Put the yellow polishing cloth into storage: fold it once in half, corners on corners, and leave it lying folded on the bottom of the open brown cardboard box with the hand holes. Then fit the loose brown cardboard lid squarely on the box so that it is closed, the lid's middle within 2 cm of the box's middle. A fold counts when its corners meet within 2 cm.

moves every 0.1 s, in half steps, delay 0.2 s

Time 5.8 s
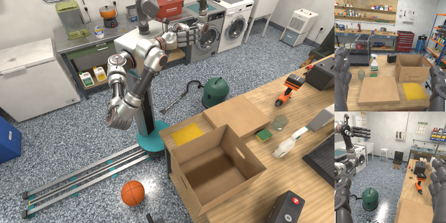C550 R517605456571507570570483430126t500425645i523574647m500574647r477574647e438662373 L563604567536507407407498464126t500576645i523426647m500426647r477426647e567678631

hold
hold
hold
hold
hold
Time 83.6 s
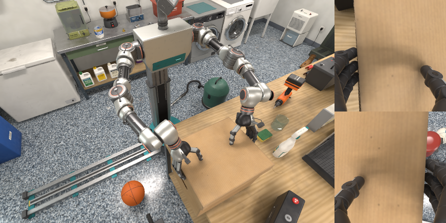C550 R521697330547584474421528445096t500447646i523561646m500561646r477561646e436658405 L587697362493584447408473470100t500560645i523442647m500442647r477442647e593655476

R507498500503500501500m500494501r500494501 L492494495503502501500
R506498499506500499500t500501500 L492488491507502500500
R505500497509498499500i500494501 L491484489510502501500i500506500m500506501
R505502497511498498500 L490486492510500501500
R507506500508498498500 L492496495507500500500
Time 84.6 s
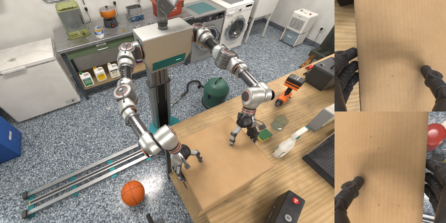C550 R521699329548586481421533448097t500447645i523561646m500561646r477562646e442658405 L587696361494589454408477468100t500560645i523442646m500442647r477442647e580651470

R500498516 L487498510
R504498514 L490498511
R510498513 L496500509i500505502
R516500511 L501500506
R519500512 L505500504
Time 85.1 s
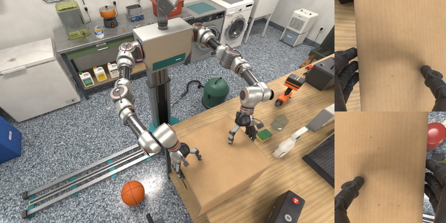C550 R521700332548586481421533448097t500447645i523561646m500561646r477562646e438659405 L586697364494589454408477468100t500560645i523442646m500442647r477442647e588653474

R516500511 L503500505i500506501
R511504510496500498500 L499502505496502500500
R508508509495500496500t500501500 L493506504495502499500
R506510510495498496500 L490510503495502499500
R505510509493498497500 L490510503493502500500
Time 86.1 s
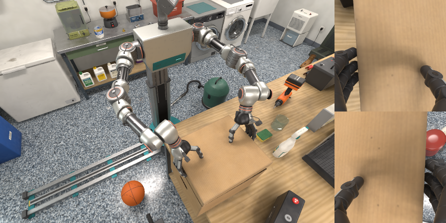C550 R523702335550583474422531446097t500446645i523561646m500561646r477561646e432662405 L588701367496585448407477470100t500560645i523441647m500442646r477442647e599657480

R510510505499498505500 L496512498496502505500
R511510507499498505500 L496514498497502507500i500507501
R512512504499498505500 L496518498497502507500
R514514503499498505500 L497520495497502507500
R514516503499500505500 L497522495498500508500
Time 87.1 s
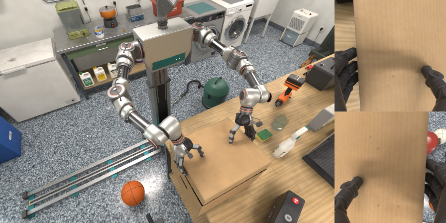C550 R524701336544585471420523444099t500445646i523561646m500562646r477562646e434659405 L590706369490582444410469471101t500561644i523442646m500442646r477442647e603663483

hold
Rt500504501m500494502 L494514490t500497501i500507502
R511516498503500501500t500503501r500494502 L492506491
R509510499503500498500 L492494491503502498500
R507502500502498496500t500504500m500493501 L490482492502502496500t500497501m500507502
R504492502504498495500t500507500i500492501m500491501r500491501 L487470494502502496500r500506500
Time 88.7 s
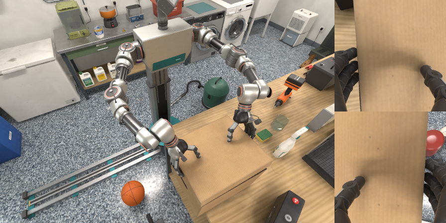C550 R519697334550583475422531446094t500449646i523560647m500561646r477561646e430660405 L585695366495585448407477470100t500560645i523442646m500442647r477442646e597654478

R508502505t500498500i500496501m500495501r500495501 L492500498
R508508505 L492506498
R508512505t500498500m500495501 L490510499i500507501
R508512505t500500501i500495501m500494501 L492512498501500502500
R508510502t500502500i500494501m500493501r500493501 L495512496r500506502
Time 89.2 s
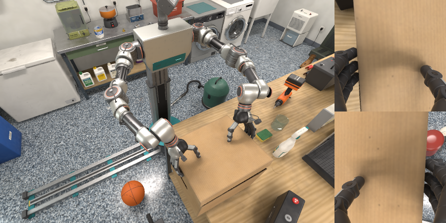C550 R519698334550583475422531446096t500448646i523561647m500561646r477561646e430660405 L585696366495585448407477470100t500560645i523442646m500442646r477442646e597654478

R512506497t500504500i500493501 L498506492
R513500494t500505500i500492501m500492501r500492501 L498500489
R513498494t500506500m500491501r500491501 L500498488m500506501r500506501
R514498496 L501498490
R517498501t500505500m500492501r500492501 L501498495
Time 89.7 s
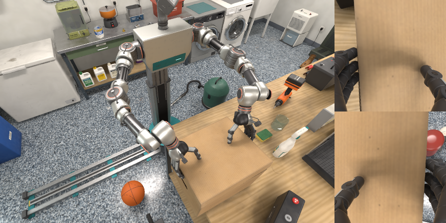C550 R520700333550583475422531446096t500447646i523561647m500561646r477561646e432661405 L586698365495586448408477470100t500560645i523443646m500442646r477442647e595655477

R520498506t500503500i500494501m500493501r500493501 L504498500i500506501
R521500508t500502501 L505500501r500506500
R519500507501498502500t500501501i500495501m500494501r500494501 L503500501
R515502505504498502500t500500501 L499502498502502503500r500506500
R513506502505498504500t500499500m500495501r500495501 L497506495505502504500
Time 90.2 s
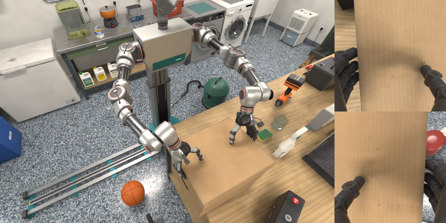C550 R523700332550583475422531446095t500448646i523561647m500561646r477561646e435661405 L588698364495586448408477469100t500560645i523442646m500442647r477442647e594655477

R512508500505498504500 L496508493505500504500
R512508500505498504500t500501500m500494501r500494501 L494506494505500504500
R511506503505498504500 L495506496505502504500
R509504504503498505500t500502500i500494501r500493501 L496508498503502505500
R510502505500498504500m500493501 L496510500500502504500
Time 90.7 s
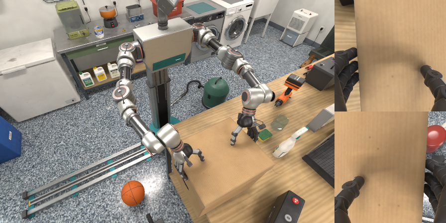C550 R524702332548585479421531447096t500447646i523561647m500561646r477561646e441660405 L590700364494588452408476468100t500560645i523442647m500442647r477442646e590655474

R510500505498498504500t500503500 L496512500499502505500m500506501
R511500507496498505500 L496512500497500507500
R511500507497498507500 L496512500497500507500r500505501
R510502505497498507500 L496518500497502507500
R512504504497498507500 L497522499498502508500
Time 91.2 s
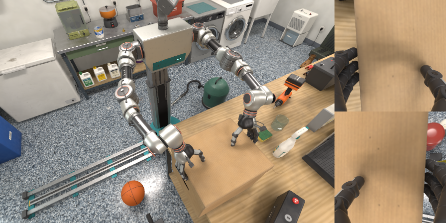C550 R525703332545587480420529448096t500448646i523561647m500561646r477561646e443659405 L590703364490588453409473468100t500560645i523442647m500442647r477442646e589657474

R513502506497498507500t500502500 L499522498498502508500t500499499i500505501
R515502505497498507500 L496524498497502507500
R515502505497498507500 L496526498497502507500t500497500
R515502505496498505500 L496526498t500496500
Rt500492499i500496500m500496500r500496500 Lt500496501m500506501
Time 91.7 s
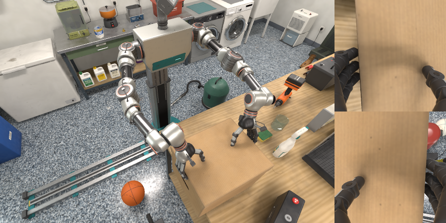C550 R525703332541589478419525447096t500448646i523562646m500562646r477561646e445658405 L591705365487586450411468469103t500563644i523443647m500442647r477441646e592660476

Rt500491499i500495500 L492502498t500496501
R506496506500498500500m500495500r500495500 Lt500495501r500507501
Ri500493501m500493501r500494501 Lt500495501
Ri500492501r500493501 Lt500495502m500507501
Ri500491502m500492502r500492502 Lt500494502i500506501r500508501
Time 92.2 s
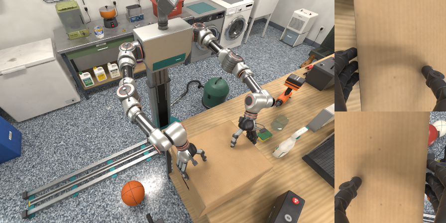C550 R526704332539589477418521447102t500442645i523562646m500562646r477562646e446658405 L591709365484585450411466469103t500561644i523442647m500441647r477441646e593662476

R507500503502498499500m500491502 L492502498
R507508503504498500500i500490502m500491502r500491502 L491508496503500501500m500508501
R507516503504498500500i500490501m500491501r500491501 L491514496505500501500t500494501
R508524502504498500500i500490501m500491501r500491501 L491522496t500494501r500509501
R508528502i500490501m500490501r500491501 L491528494504500500500i500507501
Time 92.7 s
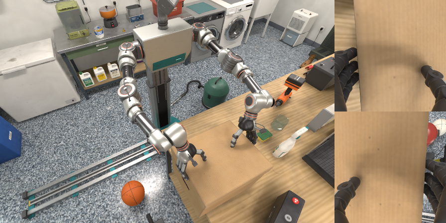C550 R526705332538590478418522447102t500441645i523561646m500561646r477560646e447658406 L591709365483585451412465469102t500561645i523441647m500441647r477441646e592662476

R509532504503498498500i500490502 L492534495t500494501
R509532504m500491502 L491536496m500509501r500510501
R509526504r500492501 L491532496
R510518505i500490501 L491522496
R509510506m500491501 L489514497
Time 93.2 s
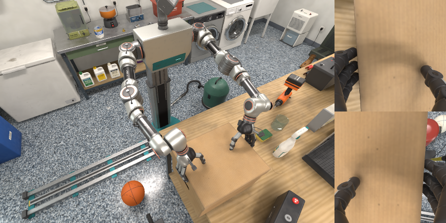C550 R525713332538590480418522447101t500440645i523559647m500559646r477558646e449662406 L591717364483586453412465468102t500560645i523441647m500441647r477440646e588664474

R509506506r500492501 L487512498t500493501i500508501m500510501r500511502
Ri500489501
Rm500491501r500492501 Lr500512502
L490512495
Lm500511501r500513502
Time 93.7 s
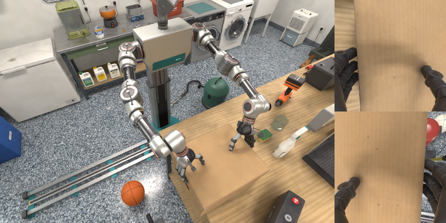C550 R525715332538590479418522447100t500440645i523559646m500558647r477558646e449663406 L591718365484586452412466468102t500561645i523441647m500441646r477440646e587665474

Rm500490501 Lt500492501
Rt500499500i500490501m500492501r500493501 Lt500493501i500507501m500509501r500512502
R511500503r500494501 L491510496
R508498502t500496500i500493502m500495502r500497502 L492508498t500496501i500504501m500506501r500509502
R505498501i500494502m500496502r500498502 L495506499t500497501i500503501r500508502
R503496501t500496500i500496502m500498502r500499502 L497504499t500499501i500501501m500503502r500506502
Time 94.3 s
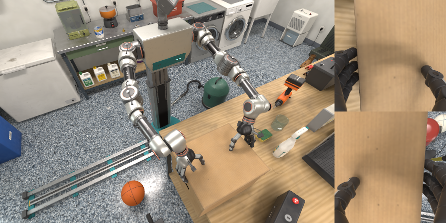C550 R525715332538590479418522447101t500440645i523559646m500558647r477558646e449663406 L591718365484586452412466468102t500561645i523441647m500441646r477440646e586665474

R502496499t500496500i500498502m500500501r500502501 L500502500500502500500t500501501i500498501m500501502r500504502
R499498498i500499501m500501500r500503500 L501500502
R496498498t500496500i500503501m500505500r500506499 L504500502t500504501i500494500m500496501r500498502
R495494496i500503500m500505499r500506498 L505496501t500503501i500495499m500497500r500499501
R493488497t500495500i500508499m500508499r500508499 L505488501t500507500i500492499m500491499r500492500
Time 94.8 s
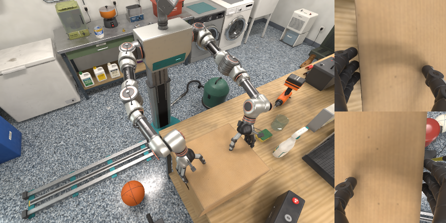C550 R525714332538590480418523447108t500434645i523560648m500560648r477561648e448663406 L592718365484587453411466468104t500563645i523440648m500441648r477441648e588665474

R495476499i500507498m500506499 L504474502t500506499m500492498r500491498
R497454499t500498500i500506498m500505499 L504454502
R496440505 L502440508r500496498
R489438513 L496438516
R481442530i500501500 L488442533
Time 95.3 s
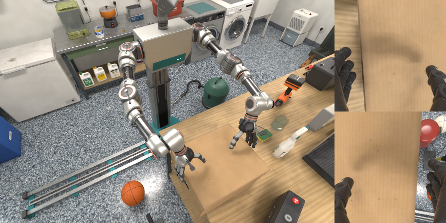C550 R524708331539590480419523447122t500429645i523568647m500569647r477570647e447660406 L593712365484587453411466469121t500570645i523430647m500431647r477432648e590662475

R468452555 L474450558
R457460575 L464458580
R451462586 L460462592
R450462587 L458464593
R451464586e417482513 L462464591
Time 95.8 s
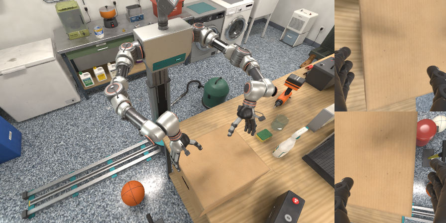C550 R517694342538590479418523447123t500429645i523570646m500570647r477570647e429654405 L588697377485586452411467468123t500571645i523430647m500430646r477431647e609658487

R457468575e429482515 L466470579
R467476557e453484512 L472478562
R480486536e472494508 L482486539
R492496514 L493494516
R498500501503500501500
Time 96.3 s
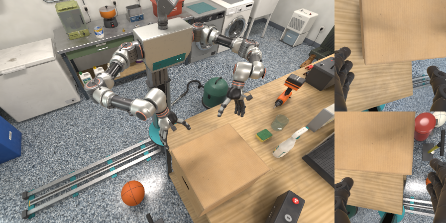C550 R505685364539590479419523447123t500429645i523570646m500570647r477570647e408649408 L578688400485586452411466468123t500571645i523430647m500430646r477431647e623655501

hold
R502500499
hold
hold
R501500502
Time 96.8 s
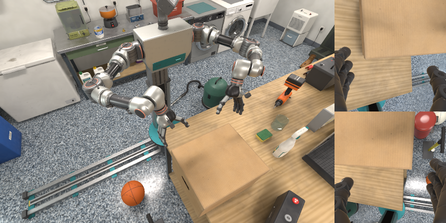C550 R504684366539590480418523447123t500429645i523570646m500570647r477570647e406650408 L578687402484587453411466468123t500571645i523430647m500430646r477431647e623654502

hold
hold
hold
hold
hold
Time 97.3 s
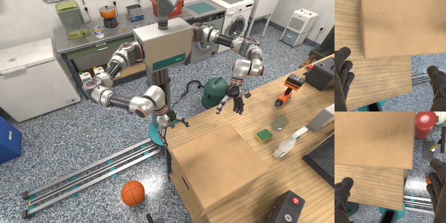C550 R504684366539590480418523447123t500429645i523570646m500570647r477570647e407650408 L577687402484587453411466468123t500571645i523430647m500430646r477431647e623654502

hold
hold
hold
hold
hold
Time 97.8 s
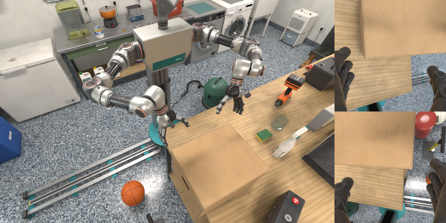C550 R504684366539590480418523447123t500429645i523570646m500570647r477570647e407650408 L577687402484587453411466468123t500571645i523430647m500430646r477431647e623654502

hold
hold
hold
hold
hold
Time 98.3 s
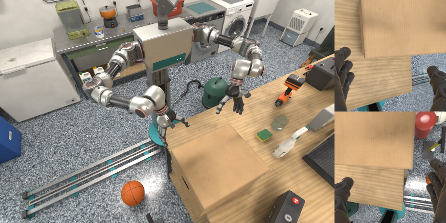C550 R504684366539590480418523447123t500429645i523570646m500570647r477570647e407650408 L577687402484587453411466468123t500571645i523430647m500430646r477431647e623654502

done
